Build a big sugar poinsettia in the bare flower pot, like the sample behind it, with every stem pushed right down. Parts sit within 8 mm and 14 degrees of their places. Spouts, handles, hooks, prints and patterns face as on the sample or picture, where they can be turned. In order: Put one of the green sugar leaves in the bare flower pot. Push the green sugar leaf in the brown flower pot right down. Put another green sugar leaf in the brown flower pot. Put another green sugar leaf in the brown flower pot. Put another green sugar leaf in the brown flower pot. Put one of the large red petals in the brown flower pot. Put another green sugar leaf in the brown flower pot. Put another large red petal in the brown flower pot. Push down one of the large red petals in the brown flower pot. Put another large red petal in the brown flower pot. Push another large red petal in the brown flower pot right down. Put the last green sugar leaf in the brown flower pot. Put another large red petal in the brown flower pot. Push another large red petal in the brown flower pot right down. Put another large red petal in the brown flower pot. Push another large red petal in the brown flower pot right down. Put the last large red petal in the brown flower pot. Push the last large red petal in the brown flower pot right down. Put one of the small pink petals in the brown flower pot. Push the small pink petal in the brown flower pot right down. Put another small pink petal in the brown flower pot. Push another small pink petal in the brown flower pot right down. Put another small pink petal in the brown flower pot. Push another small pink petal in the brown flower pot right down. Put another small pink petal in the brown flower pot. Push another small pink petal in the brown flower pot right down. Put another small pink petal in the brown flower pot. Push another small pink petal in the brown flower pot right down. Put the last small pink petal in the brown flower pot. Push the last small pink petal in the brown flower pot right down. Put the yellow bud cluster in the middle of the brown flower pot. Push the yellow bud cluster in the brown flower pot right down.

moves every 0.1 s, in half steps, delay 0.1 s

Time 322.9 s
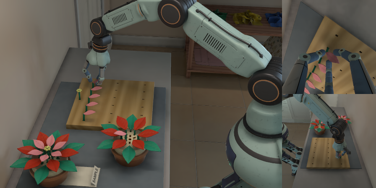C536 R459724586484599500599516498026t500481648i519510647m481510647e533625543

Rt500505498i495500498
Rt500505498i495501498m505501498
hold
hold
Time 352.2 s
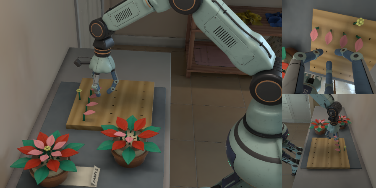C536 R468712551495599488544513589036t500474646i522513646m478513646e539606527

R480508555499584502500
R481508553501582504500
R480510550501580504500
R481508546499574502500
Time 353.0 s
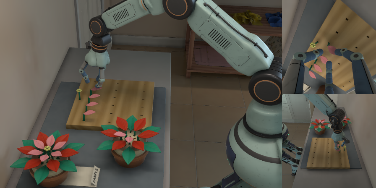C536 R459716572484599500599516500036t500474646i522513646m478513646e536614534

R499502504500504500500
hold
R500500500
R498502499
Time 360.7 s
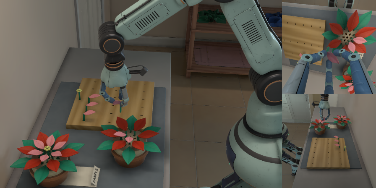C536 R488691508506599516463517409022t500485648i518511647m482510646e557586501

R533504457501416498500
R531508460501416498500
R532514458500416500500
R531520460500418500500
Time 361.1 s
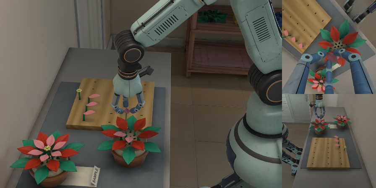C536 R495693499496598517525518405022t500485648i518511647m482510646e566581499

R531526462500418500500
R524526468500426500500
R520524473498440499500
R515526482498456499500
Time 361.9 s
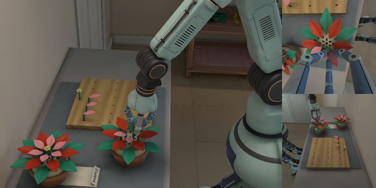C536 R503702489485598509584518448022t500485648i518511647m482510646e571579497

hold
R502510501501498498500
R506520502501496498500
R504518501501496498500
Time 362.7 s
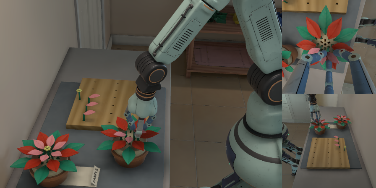C536 R503706489487599509586516452022t500485648i518511647m482510646e568580497

R494504504491494478500
R495502502491496484500
hold
hold
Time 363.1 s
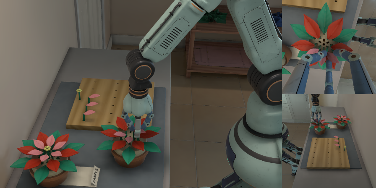C536 R502707489498600504589503455022t500485648i518512647m482510646e563582497

hold
R501502498503500503500
R501504496504500506500
R501504498496498492500
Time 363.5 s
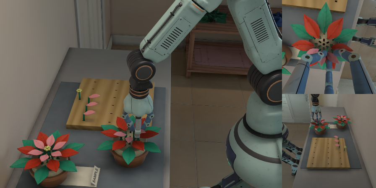C536 R503707489496600505589505455022t500485648i518512647m482510646e564582497

R499504504489500479500
R494508504487500478500
R495510502487500483500t500505498
R499510502491500488500t500506498
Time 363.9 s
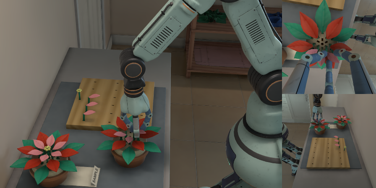C536 R502707489509600498589491455022t500486647i518512647m482511646e559584498

R499508502496500494500t500504499m503499499
R500508500t500499500m502499499
Rt500496502i497499499m501500500
Rt500494502i498500499m501501500
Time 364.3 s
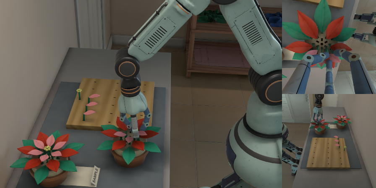C536 R502708489512599495589487455019t500492645i519513647m482511646e556586499

hold
Rt500496501i498500499
R502498501t500502499i499500500m501500500
R503492499i501500500m499500500
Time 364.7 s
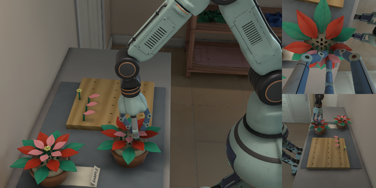C536 R502709489512599495589487455023t500487646i519513647m481511647e556586499

R506490496504502506500t500500499i503501500m498501500
R513490492508504513500t500497500i504503500m496503500
R521492489510508520500t500490501i504502500m496503500
R524494485513510524500t500490501i500499500m499501500
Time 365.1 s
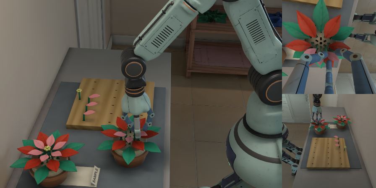C536 R504707488506600498588494453027t500487645i522515647m478513647e560584498

R523498485511508523500t500492501i497497500m502498500
R517500487508506518500m503498500
R509500493505504510500
R503500497i499499499
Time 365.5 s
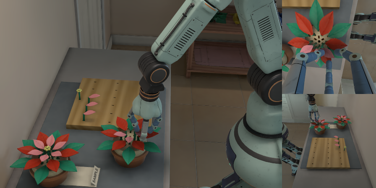C536 R508706486490599506585511448031t500478646i520512647m479512647e569579497

Rt500499500
hold
Rt500501500i500499500
R499504502499500502500t500506498i493496497m508496497
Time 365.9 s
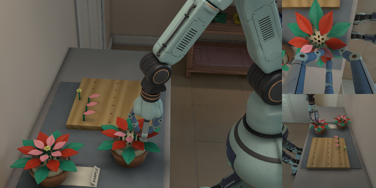C536 R508706486490599506585512448030t500477646i520512646m480512647e570579497

R499506502t500503500i498498500m503498500
R499506502t500507497i491495496m510494495
R497504503t500498501i502501501m499501501
R497504503t500505498i494496497m507496497
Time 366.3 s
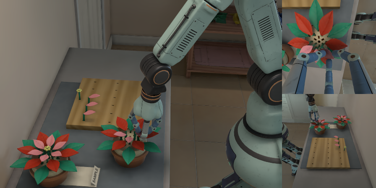C536 R508707486489599506584513448017t500483645i514508644m486508644e569579497

R495506502t500505498i493496497m507496497
R495506502m508495496
R495506502t500504499
R494504504498500495500t500501500i495498498m505497498
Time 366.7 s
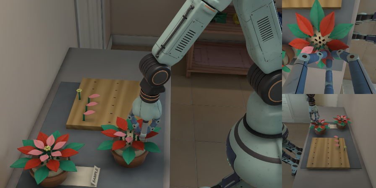C536 R507708487489599506584513448014t500486644i513507644m487507644e568580497

R494502506495500490500t500500501i497499499m503498499
R492502505495500490500t500498501i499500500m502500500
R492502505495500490500t500497501i500501500m500501500
R495504502496500492500t500496501i501502501m499501500
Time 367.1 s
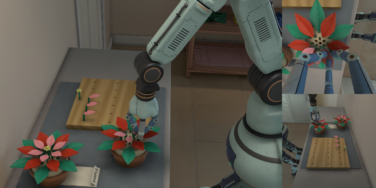C536 R506708488495600503585506448014t500485644i513507644m487507645e566581497

R497508501t500497501i502502501
R501508498502500501500i501501501
R501508496503500503500t500501500i497498499m503498499
R503510497t500504499i494496497m506496497
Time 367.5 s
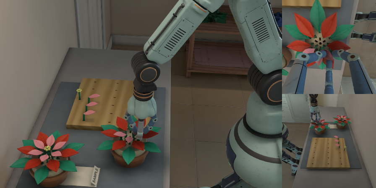C536 R505708488496600503585505448018t500483644i515509645m486508645e564582497

R500510500501500498500i493496497m507496497
R497508503496500492500i495497497m506497497
R494508504493500489500t500503500i496497498m505497498
R497508503495500492500t500502500m504497499
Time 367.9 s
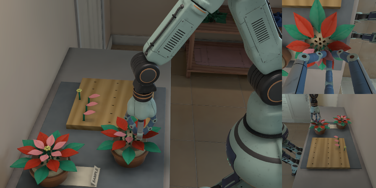C536 R505709488498600502585503448015t500484644i514508645m487508645e564582497

R500508500499500497500t500501500i498498499m503498499
R505508498503500503500t500499501i499499500m501499500
R508510495506500506500t500498501i500500501m500499500
R506510496503500503500i501501500m499500500
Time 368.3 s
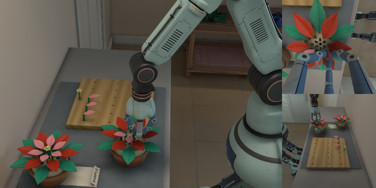C536 R505710488497600502585504448015t500484645i514508645m487508645e563582497

Rt500498501i502501500m498501500
Rt500498501i502501500
R500508500499500497500
Rt500500501i498499500m502499500
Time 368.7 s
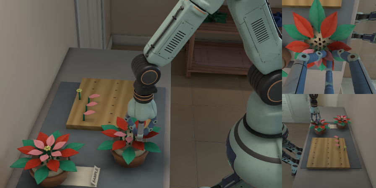C536 R505710488496600503585505448019t500483645i515509645m485509645e563582497

Rt500503500i495497498m505497498
R500506500499500497500
R499506502496500494500
R497506503495500492500t500501500i498498499m502498499
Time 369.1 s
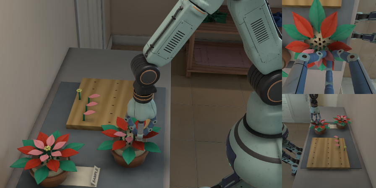C536 R505710488497600503585504448017t500483645i514509645m486508645e563582497

Rt500499500i499499499m501499499
R501508498i500499500m500499500
R505508498503500503500t500499501i501500500m499500500
R506510496504500506500t500499501
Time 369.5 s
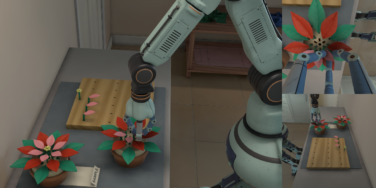C536 R505710488499600501585501447018t500483645i515508645m486508646e562583497

R506510496503500503500t500500501i498499499m501499499
R503512499500500500500i498499499
R499510502496500494500
R497510503493500489500
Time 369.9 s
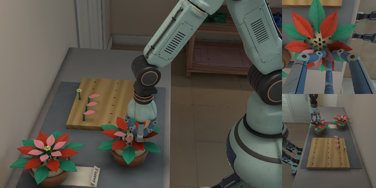C536 R505711488496600503585505448018t500483645i515509645m485509645e563583497

Ri499499500
R502512501
R505512498502500501500
R505512498503500503500
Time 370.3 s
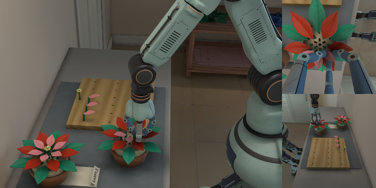C536 R505711488499600501585501447019t500483645i516510646m485509646e561583497

R505512498
Ri499499499
Rm501499500
hold
R503510499t500499501
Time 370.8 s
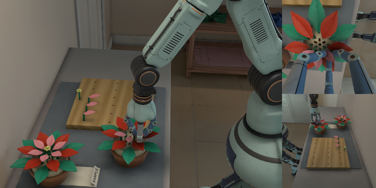C536 R505711488497600503585504448019t500483645i516509646m485509646e562583497

R503506499t500497501i501500500m499500500
R503502499t500493501i504502500m495502500
R503498499t500491502i507504501m493504501
R502494501m493504501
R502486501t500496501
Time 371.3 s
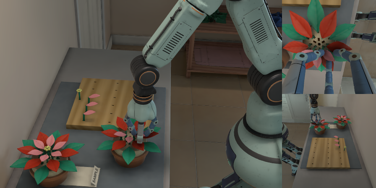C536 R506711487498600502585503448031t500476646i520512646m480511646e562583497

R503482499
R501488498
hold
hold
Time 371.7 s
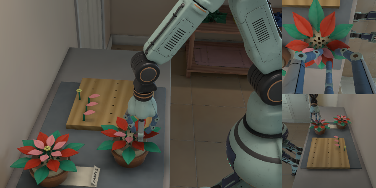C536 R506708487498600502585503448037t500473647i522513647m477513647e564582497

hold
R503500499498500499500t500506500i496497500m505497500
R505502498496500499500
R503504499497500497500t500506500i496497500m505497500
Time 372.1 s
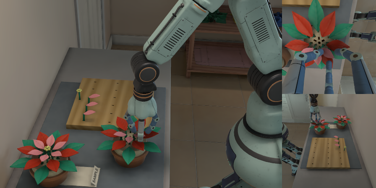C536 R506708487498600501585502447032t500476647i521512647m479512647e564582497

R500506500t500504498i496498498m504498498
R497508501t500508497i490495496m510494496
R497508501t500499500i499500500m501500500
R497506503t500498501
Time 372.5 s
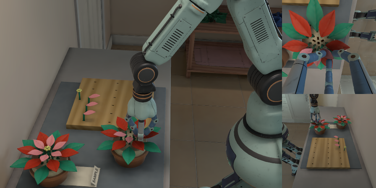C536 R506710487499600500585501447017t500484645i514508645m486508645e563582497

R495506502t500496502i503502502m496502502
R495506502t500498501
R497506501t500498501
R501510498503500503500t500497501
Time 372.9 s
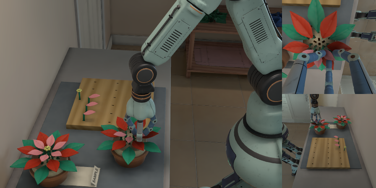C536 R505710488499600500585501447023t500481646i517510647m483510647e562583497

R503514497505500504500
R506514496505500504500t500499501
R506514496503500503500
hold
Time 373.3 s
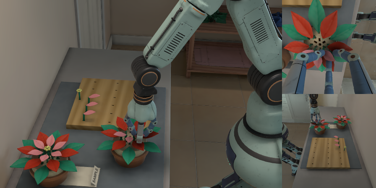C536 R505711487495600504585506447025t500479646i517510647m483510647e562583497

R503514499t500501501
R499514502496500492500m500501500
R497514501495500490500
R500514500498500495500t500500501m500501500
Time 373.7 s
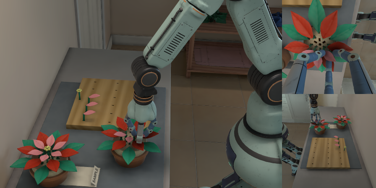C536 R505711487496600503585505447023t500481646i517510647m483510647e562583497

R505514498500500500500
hold
Rt500498501
hold
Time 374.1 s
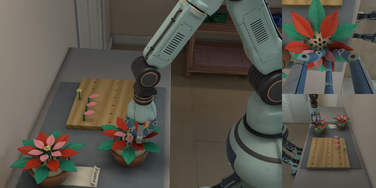C536 R505712487496600503585505447023t500481647i517510646m483509646e562583497

hold
R503508499t500491501i507504500m493505500
R503502499t500490501i508505500
R503498499t500489501i508506501m492506501
R503492499t500495500i506505501m493506501
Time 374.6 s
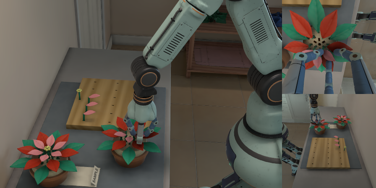C536 R505711487496600503585505447035t500473647i522512646m479511645e562583497

R500476500500504500500t500501499m495505501
R496462505500514500500t500504499i500500501m499501500
R489468517500540500500i498498500m502498500
R481484529500566500500t500502500i497498500m503497500
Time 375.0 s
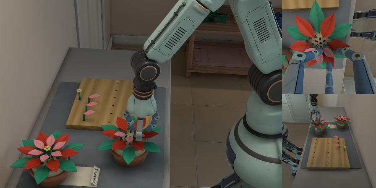C536 R505706488497600503580505440043t500473646i526515647m474516646e565581497

R476496536502578501500
R476502536502582501500
R476504536502584501500
R476504538502586501500
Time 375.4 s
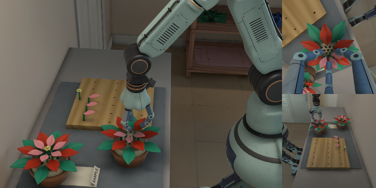C536 R500705495499600505534505406037t500474646i523513647m477513646e563582499

R476504538502586501500
R476504538502586501500
R476504536503584499500
R476504538503584499500
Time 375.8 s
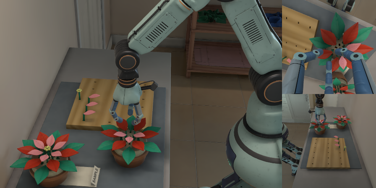C536 R495706504503600506470507405037t500474646i523513647m477513646e558585501

R476504538503584499500
R477504539503584499500
R477504539503584499500
R476506538500586500500
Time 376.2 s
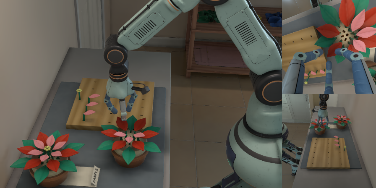C536 R490706512508600505420509441037t500474646i523513647m477513646e552589504

R476504538500586500500
R477504539501584498500
R476506538501584498500
R476508538501586498500
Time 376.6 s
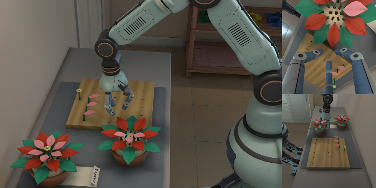C536 R484707520510599499401510501037t500474646i523513647m477513646e547593509

R477508539501584498500
R478508537500584500500
R477508539500586500500
R477508539498586499500
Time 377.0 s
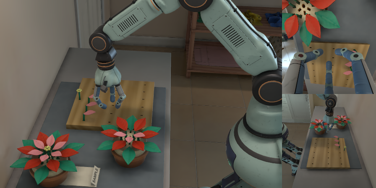C536 R479709528509599493422511561037t500474646i523513647m477513646e543598514

R478508537498584499500
R478508537500584500500
R477508539500584500500
R478508537497584501500
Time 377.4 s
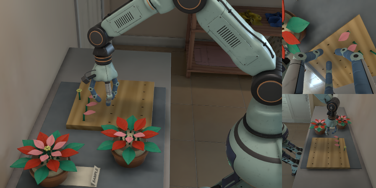C536 R474711536504599488474513596037t500474646i523513647m477513646e540602519

R477508539497584501500
R478508537499584502500
R478508537500584500500
R478508537499586502500
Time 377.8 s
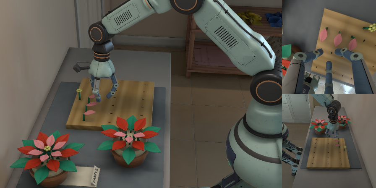C536 R468712544495599487536514592037t500474646i523513647m477513646e539604523

R478508537499586502500
R478506537499584502500
R478508537499584502500
R479508535499584502500
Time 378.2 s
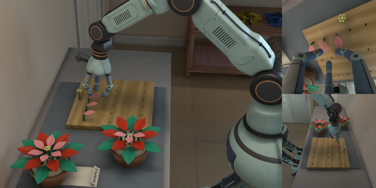C536 R463714552488599492584515553037t500474646i523513647m477513646e538607526

R478508530499576502500
R482508525501564503500
R486510521501548503500
R491512512500532500500
